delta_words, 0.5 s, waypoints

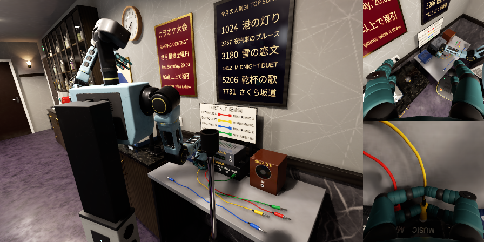R 85 636 1039, 1 100 1, -74 0 67, 0, tips 19 -4 108, 19 7 108, -19 11 107, -19 -11 107. L -360 -46 1261, 75 66 1, 1 0 -100, 112, tips 19 66 131, 19 -66 131, -19 -66 131, -19 66 131. Base. Camera 651, -2 28 96, 100 8 0

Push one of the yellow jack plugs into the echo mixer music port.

R right 1 up 1 away 1 tipaway 0t500514486i500480480m500481481r500519481 L right 3 down 1 away 3 tipaway 0 B500500500
